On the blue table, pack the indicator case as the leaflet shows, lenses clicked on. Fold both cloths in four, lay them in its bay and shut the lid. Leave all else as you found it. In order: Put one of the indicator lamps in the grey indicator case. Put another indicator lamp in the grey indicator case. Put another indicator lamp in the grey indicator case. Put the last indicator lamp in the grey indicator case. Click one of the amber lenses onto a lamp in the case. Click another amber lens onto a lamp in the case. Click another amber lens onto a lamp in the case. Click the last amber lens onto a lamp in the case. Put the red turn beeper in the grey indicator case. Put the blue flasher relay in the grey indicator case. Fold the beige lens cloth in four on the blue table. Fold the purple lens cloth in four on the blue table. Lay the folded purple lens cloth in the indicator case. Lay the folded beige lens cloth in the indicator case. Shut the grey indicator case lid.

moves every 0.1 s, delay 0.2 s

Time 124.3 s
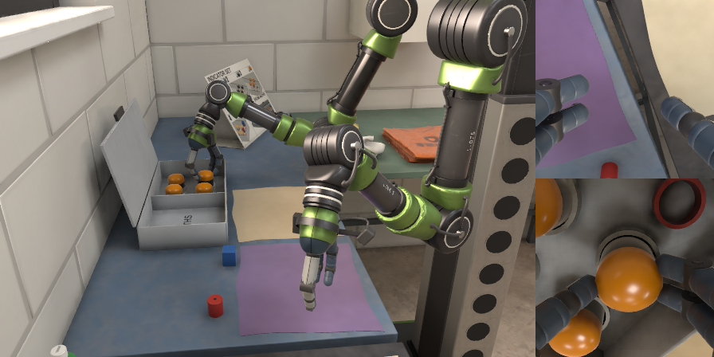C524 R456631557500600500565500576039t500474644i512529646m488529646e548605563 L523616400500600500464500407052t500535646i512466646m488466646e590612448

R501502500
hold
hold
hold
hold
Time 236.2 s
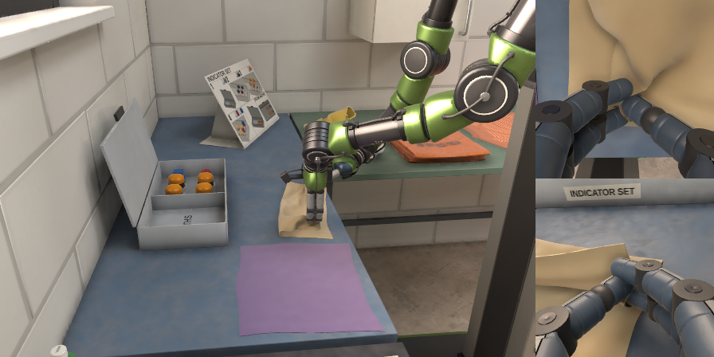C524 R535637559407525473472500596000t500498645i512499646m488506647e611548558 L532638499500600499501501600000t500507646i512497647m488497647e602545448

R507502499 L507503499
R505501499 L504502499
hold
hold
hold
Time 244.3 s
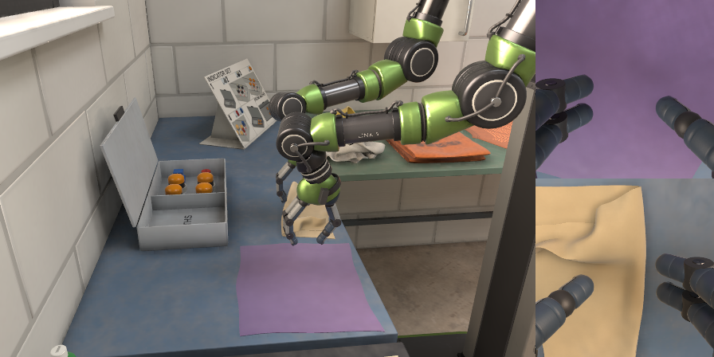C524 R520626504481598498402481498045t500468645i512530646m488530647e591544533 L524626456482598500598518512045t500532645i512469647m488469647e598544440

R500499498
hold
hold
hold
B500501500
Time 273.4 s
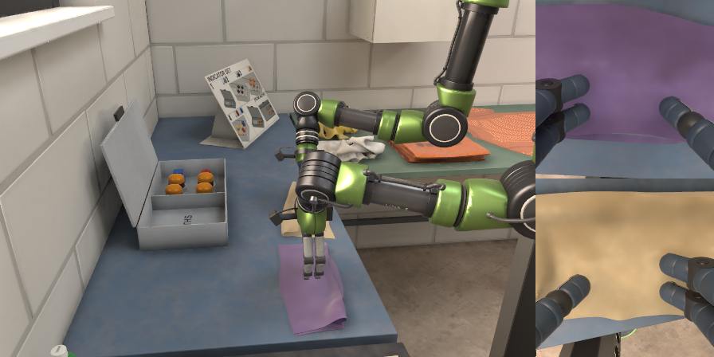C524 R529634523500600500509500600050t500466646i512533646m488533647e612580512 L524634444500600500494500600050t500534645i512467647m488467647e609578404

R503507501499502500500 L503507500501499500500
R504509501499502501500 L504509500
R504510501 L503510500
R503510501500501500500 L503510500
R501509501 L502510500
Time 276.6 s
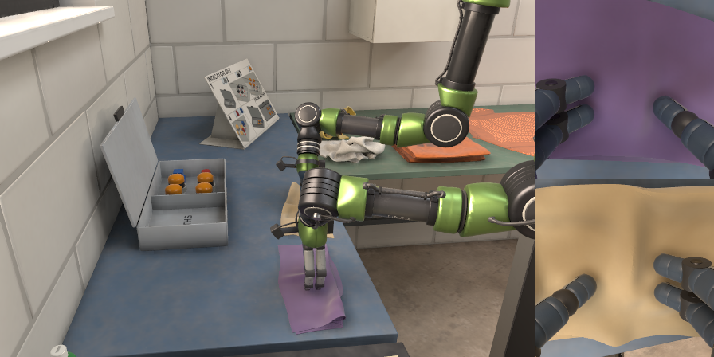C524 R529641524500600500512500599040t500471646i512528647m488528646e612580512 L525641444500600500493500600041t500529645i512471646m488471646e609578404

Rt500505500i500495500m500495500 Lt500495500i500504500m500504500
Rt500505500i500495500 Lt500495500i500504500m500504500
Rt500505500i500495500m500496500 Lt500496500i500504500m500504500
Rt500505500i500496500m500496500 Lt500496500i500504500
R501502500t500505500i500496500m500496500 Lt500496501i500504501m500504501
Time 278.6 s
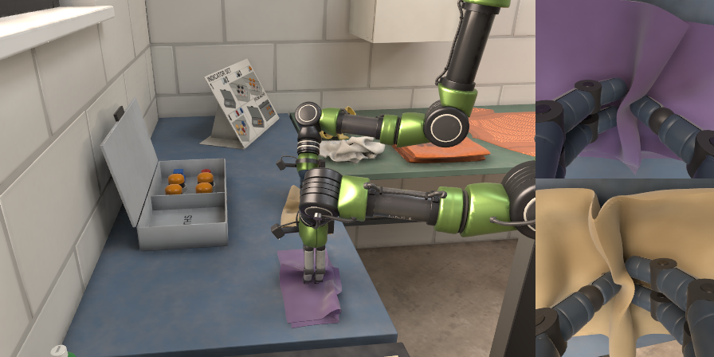C524 R529641524500600500512500599002t500489646i512509647m488508648e612580512 L525641444500600500493500600003t500513646i512494647m488493647e610578404

Rt500528483i500479489m500479488 L502503500t500493498i500505498m500505498
Rm500479489 Lt500483492i500512494m500512494
R501503500t500527484 L502502500t500474487i500518490m500518490
Lt500473485i500520489m500520489
L502502499
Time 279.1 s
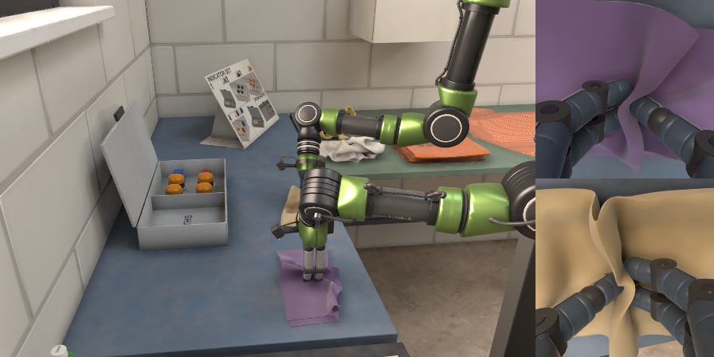C524 R529641524500600500512500599000t500491645i512508646m488507647e613580512 L525641444500600500493500600000t500511645i512497647m488497646e610578404

Lt500475486
L501503499m500518490
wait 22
R502500500 L502501499
R502497500 L502497499
R501493500 L502493500
R501489499 L501489500
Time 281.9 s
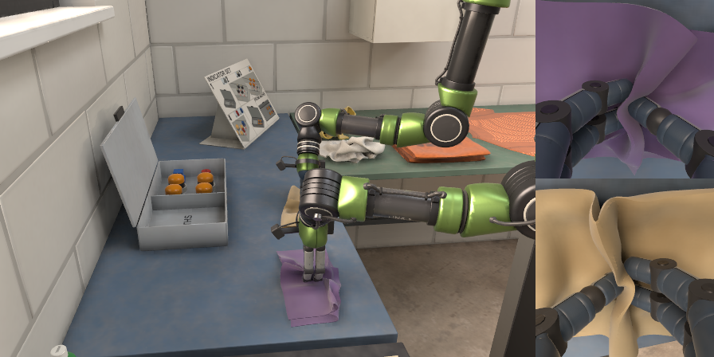C524 R529641524500600500512500599000t500491645i512508646m488507647e612580512 L525642444500600500493500600000t500510645i512498646m488497646e610578404

R501486499 L501486500
R501485499 L501485499
R500485500 L501485499
R499485500 L501486499
R500487500 L501488500
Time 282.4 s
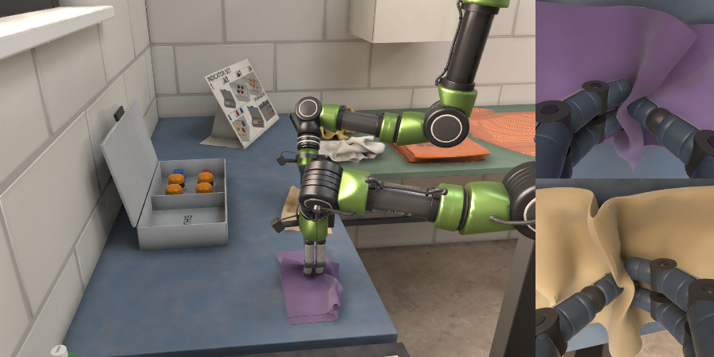C524 R530636524500600500512500599000t500491645i512508646m488507647e613580512 L525636444500600500493500600000t500510645i512498646m488497646e610578404

R500489499 L501490500
L501493500
hold
hold
R501499500
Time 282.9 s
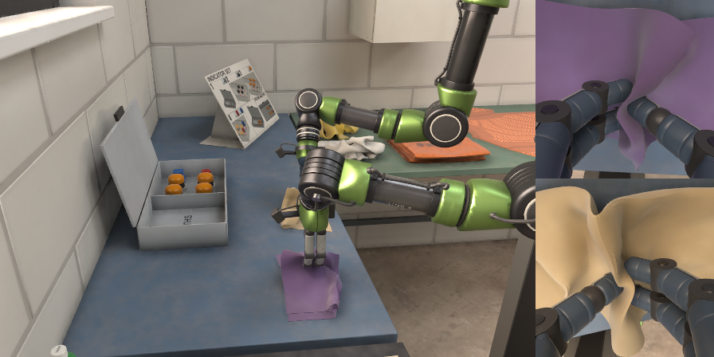C524 R529632524500600500512500599000t500491645i512508646m488507647e612580512 L525632444500600500493500600000t500510645i512498646m488497646e610578404

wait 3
R501495499500501501500 L501496500
R501490499 L501491499
R500484499500501502500 L501484499
R500479500500501502500 L500479499
R499476500500502502500 L500477500
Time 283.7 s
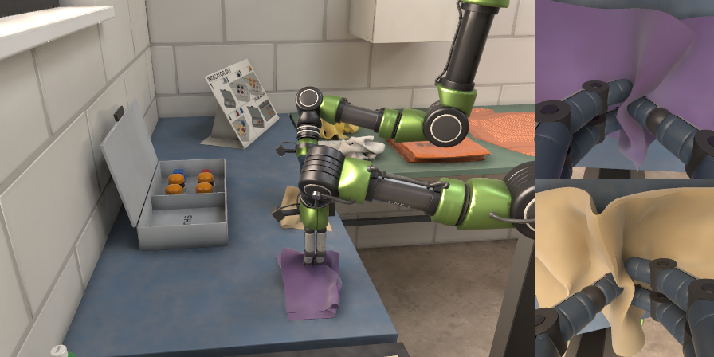C524 R529630524499600500513501599000t500491645i512508646m488507647e613580512 L526630444500600500493500600000t500510645i512498646m488497646e610578404

R499475499500502502500 L500476500
R498475499500502503500 L501476500500501500500
R498475498500502503500 L501476499
R496475498500502503500 L501476498500500500500
R495476497500502503500 L501476497500498501500
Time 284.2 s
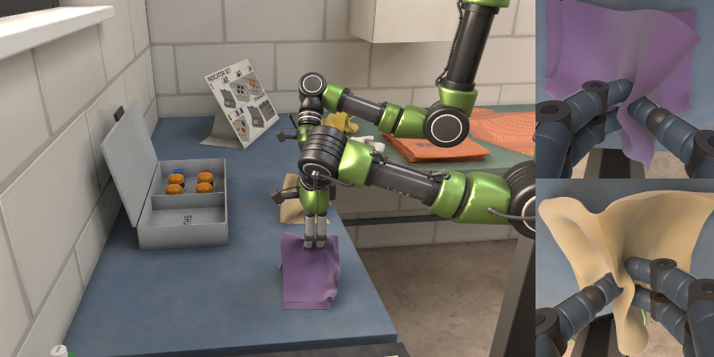C524 R528619524496600500515501599000t500491645i512508646m488507647e613580512 L525620444500600500493500600000t500510645i512498646m488497646e609578404

R492477496500502503500 L501477496500497501500
R491478495499502503500 L501477495500497501500
R490478494499502504500 L501477494500496501500
R490478494499502504500 L501477493500496501500
R491480495500502504500 L502479494500496501500
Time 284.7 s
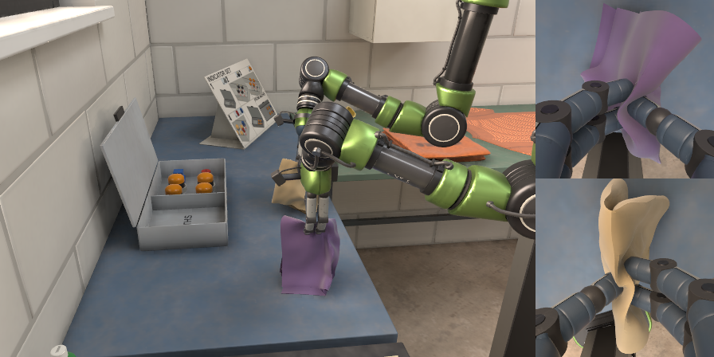C524 R525609522491600499518502598000t500491645i512508646m488507647e610579513 L525610443498600500490500600000t500510645i512498646m488497646e608578404

R492483495500502503500 L502481494500497501500
R495487496 L501486496500498501500
R496490497500501502500 L501490497
L501494498500499501500
L501497499
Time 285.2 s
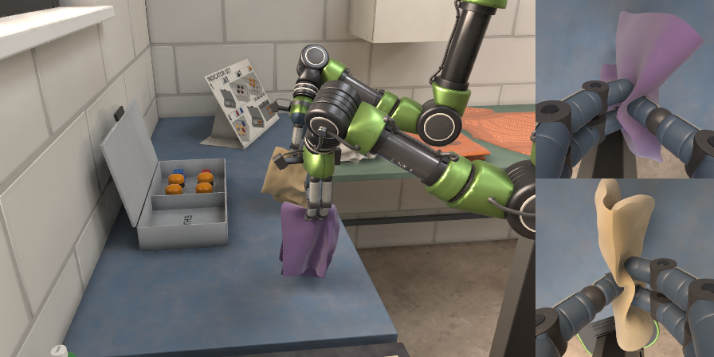C524 R521602520487599499521503598000t500491645i512508646m488507647e608579513 L525602440497600500485499599000t500510645i512498646m488497646e608577404

hold
hold
hold
hold
hold
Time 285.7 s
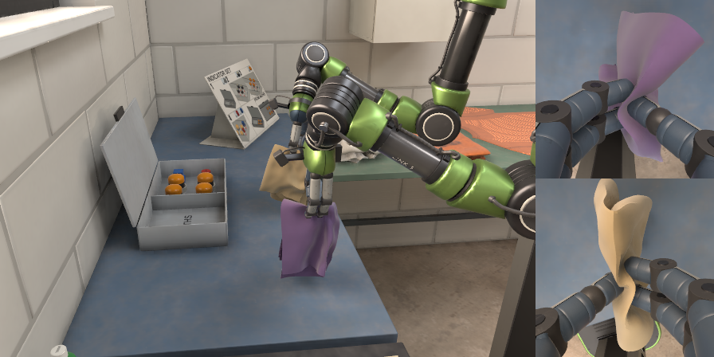C524 R520601520486599499521504598000t500491645i512508646m488507647e608579513 L525601440496600500485499599000t500510645i512498646m488497646e608577404

hold
hold
hold
hold
hold
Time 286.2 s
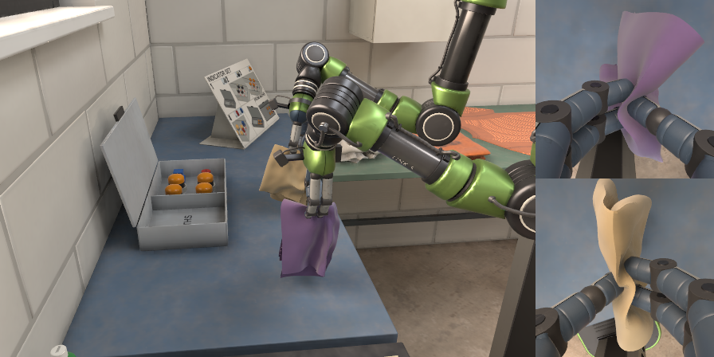C524 R520601520486599499521504598000t500491645i512508646m488507647e608579513 L525601440496600500485499599000t500510645i512498646m488497646e608577404

hold
hold
hold
hold
hold
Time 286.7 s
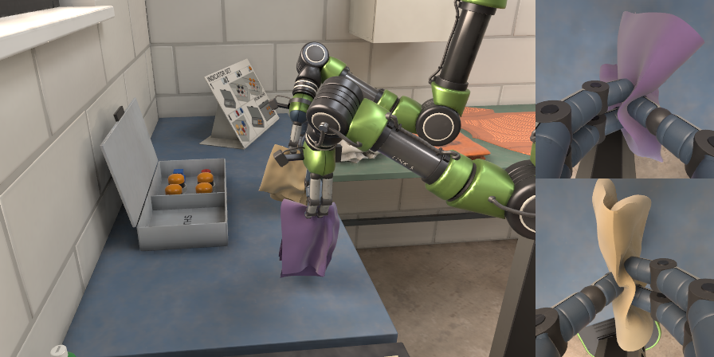C524 R520601520486599499521504598000t500491645i512508646m488507647e608579513 L525601440496600500485499599000t500510645i512498646m488497646e608577404

hold
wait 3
R501497500 L497494501
R500495499500501500500 L491488504501501500500
R500492499499502500500 L484480507503501500500
R499490498499502500500 L478475509504501500500
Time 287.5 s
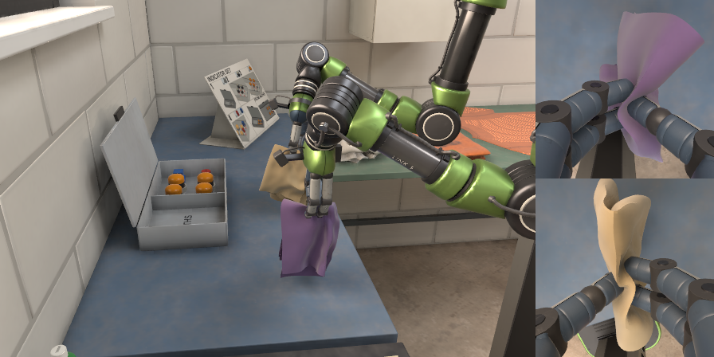C524 R520601520486599499521504598000t500491645i512508646m488507647e608579513 L525601440496600500485499599000t500510645i512498646m488497646e608577404

R499489499499502500500 L475475511504501500500
R499488498500502500500 L473479514504501500500
R499488498500503500500 L471485517504502500500
R499488498 L470490519504502500500
R499488499499503500500 L469494521504502500500
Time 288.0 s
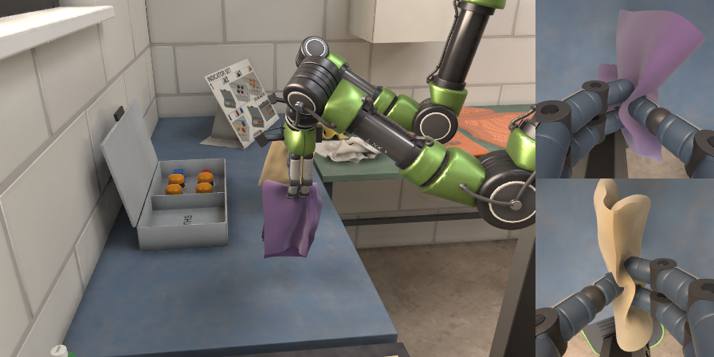C524 R519597520486599499524505597000t500491645i512508646m488507647e606579514 L515591445497600505486495599000t500510645i512498646m488497646e596574407

R499488499 L468496521505502500500
R499488498499503500500 L467497522505502500500
R499489498 L468498521505501500500
R499490498500502500500 L471498520504501500500
R500491498500502500500 L475498517504501500500
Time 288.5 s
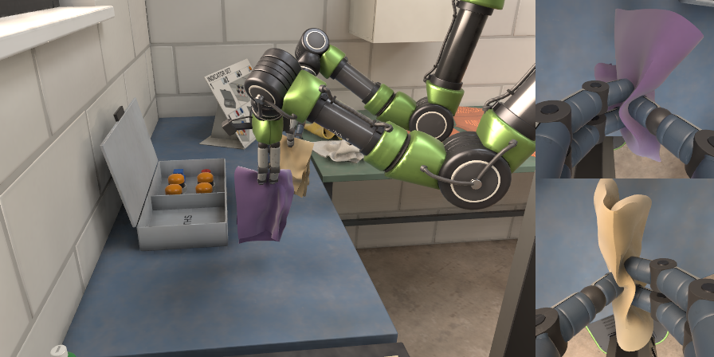C524 R518591519486599499528505596000t500491645i512508646m488507647e604578514 L499589455498599512490488599000t500510645i512498646m488497646e580565412

R500492499 L481498513
R501494499 L487498509502501501500
R501496499500501500500
R501498499
hold
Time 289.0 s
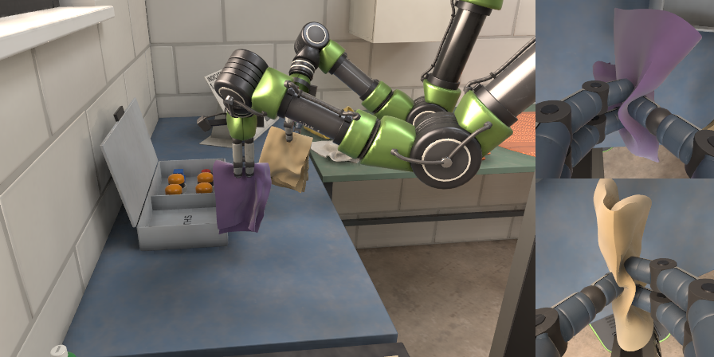C524 R518588519486599499530505595000t500491645i512508646m488507647e602578515 L489588462499599516491484598000t500510645i512498646m488497646e572559414

L501499499
hold
hold
hold
hold
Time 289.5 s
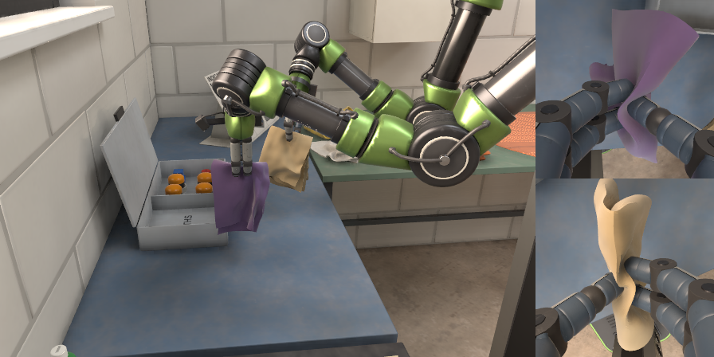C524 R518588519486599499531505595000t500491645i512508646m488507647e602578515 L489588462498599517491483598000t500510645i512498646m488497646e572559414

hold
hold
hold
hold
hold
L501499499
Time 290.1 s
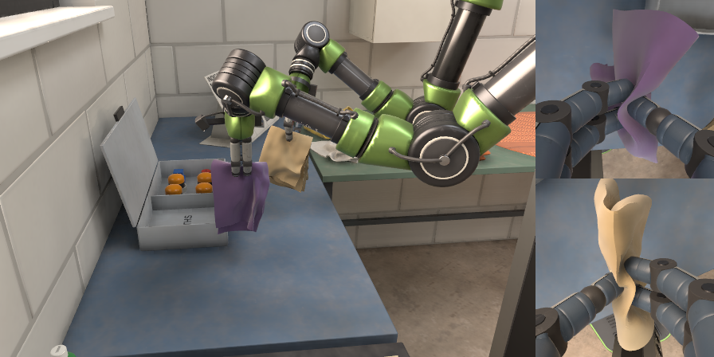C524 R518588519486599499531505595000t500491645i512508646m488507647e602578515 L489588462498599517491483598000t500510645i512498646m488497646e572559414

B502494500
B507483500
B512470500
B515459500
B518450499
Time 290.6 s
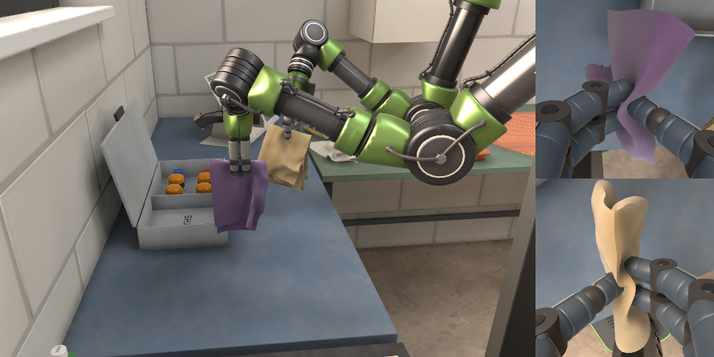C524 R516587522486599500531505595000t500491645i512508646m488507647e601578518 L488588465498598517491483598000t500510645i512498646m488497646e571559417

B520446499
L502499500500500500500 B521445500
B520448500
B517454499
B514464499
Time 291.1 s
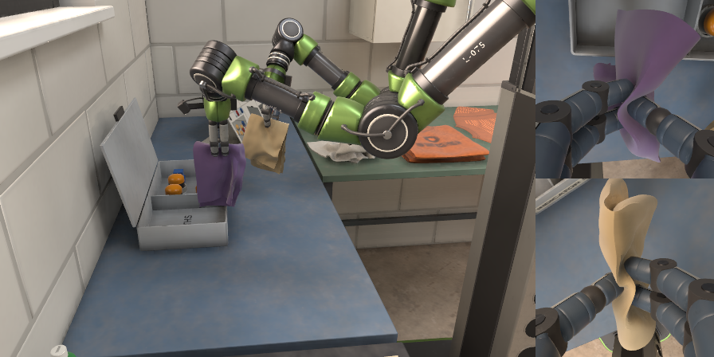C524 R503588551486599499531506595000t500491645i512508646m488507647e589578543 L474589495498599517491483598000t500510645i512498646m488497646e559559443

B510475500
B505487500
B506495500
B515494500
B527489501
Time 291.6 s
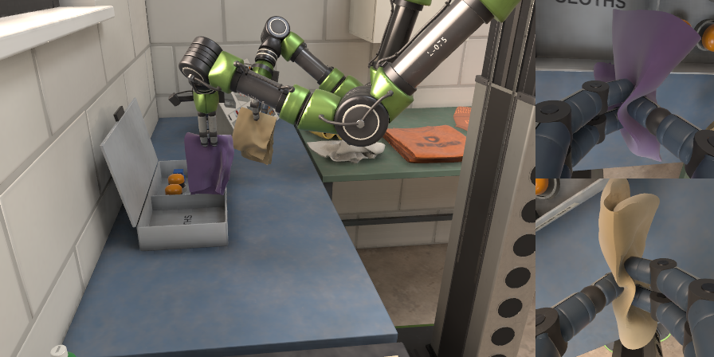C524 R496588566486599499531506595000t500491645i512508646m488507647e581578560 L467589509499599517492483598000t500510645i512498646m488497646e551560460

B533486501
B531487500
B520491500
hold
hold
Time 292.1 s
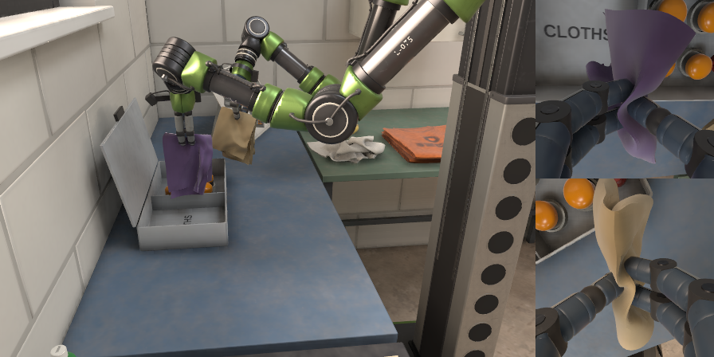C524 R478590571487599499531505595000t500491645i512508646m488507647e565578565 L450590514499599516491484598000t500510645i512498646m488497646e535559465

hold
hold
hold
hold
hold
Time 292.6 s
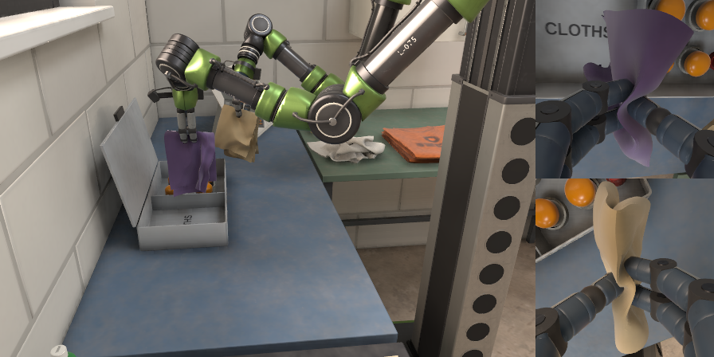C524 R482588569486599499531505595000t500491645i512508646m488507647e566578565 L454588512498599517491483598000t500510645i512498646m488497646e536559465

hold
hold
hold
hold
L499500500
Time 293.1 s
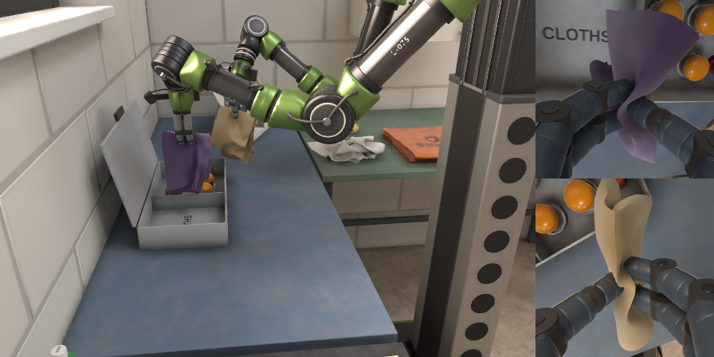C524 R481588570486599499531505595000t500491645i512508646m488507647e566578565 L453588513498599517491483598000t500510645i512498646m488497646e536560465

L500500500
hold
hold
hold
hold
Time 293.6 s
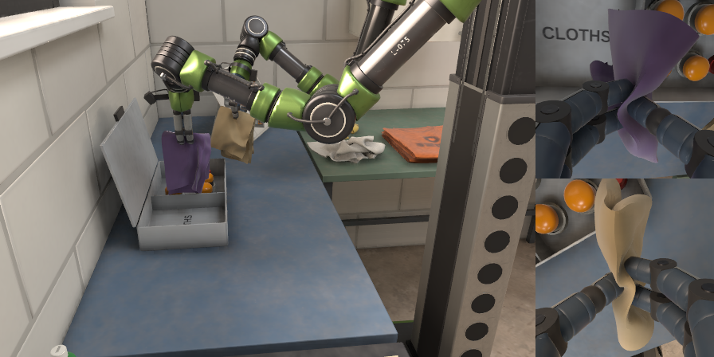C524 R481588570486599499531505595000t500491645i512508646m488507647e565578565 L453589513499599517491483598000t500510645i512498646m488497646e536559465

hold
hold
hold
L501499499
hold
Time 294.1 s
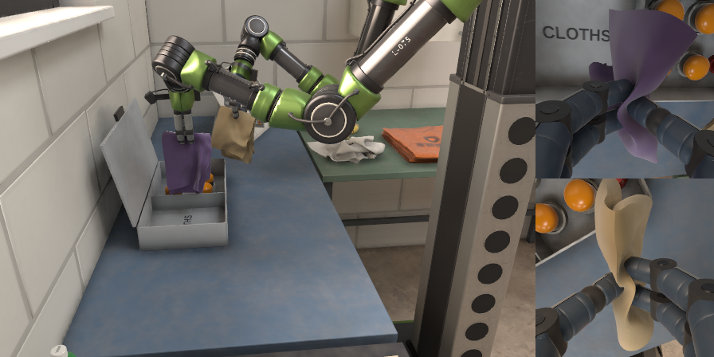C524 R481588570486599499531505595000t500491645i512508646m488507647e566578565 L453588513498599517491483598000t500510645i512498646m488497646e536560465

hold
hold
hold
hold
hold
hold
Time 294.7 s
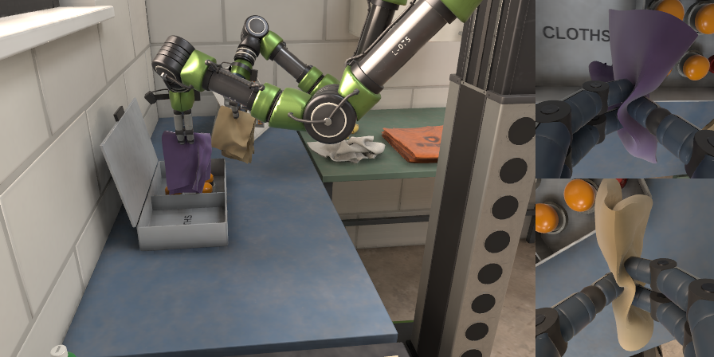C524 R481588570486599499531505595000t500491645i512508646m488507647e566578565 L453588513498599517491483598000t500510645i512498646m488497646e536560465

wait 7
L500502497
L499506495499500500500
L498511493
L497515491498500500500
L497517491
